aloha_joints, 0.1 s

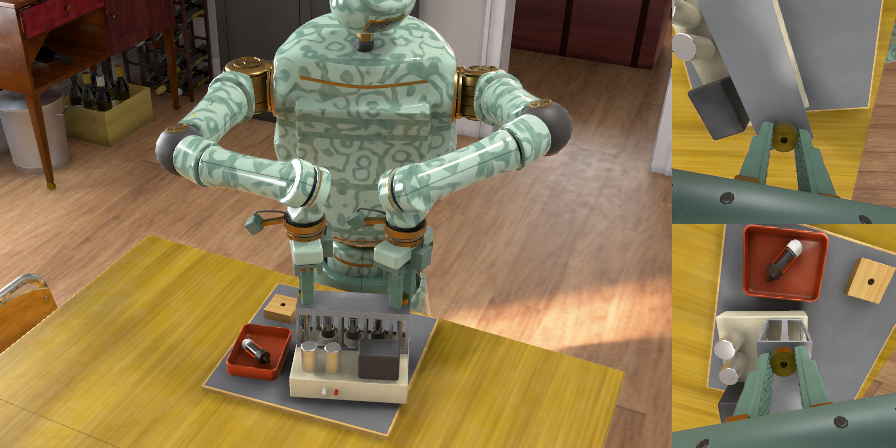R joints 104 18 -84 80 -131 117 101, 574 -68 168, 1 0 -100, -98 -22 -1, 23. L joints 118 21 -106 83 -105 97 -93, 575 95 169, 0 0 -100, -85 53 0, 23. Torso joints 211. Base. Camera 1740 94 1042, -84 -8 -53, -9 100 0
[2.063, 0.362, -1.847, 1.440, -1.832, 1.699, -1.624, 0.21, 1.814, 0.310, -1.473, 1.403, -2.284, 2.044, 1.754, 0.21, 0.211, 0.000, 0.000, 0.000]

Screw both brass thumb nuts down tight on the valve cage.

[2.083, 0.348, -1.876, 1.435, -1.804, 1.683, -2.046, 0.13, 1.784, 0.303, -1.426, 1.388, -2.345, 2.102, 2.129, 0.13, 0.211, 0.000, 0.000, 0.000]
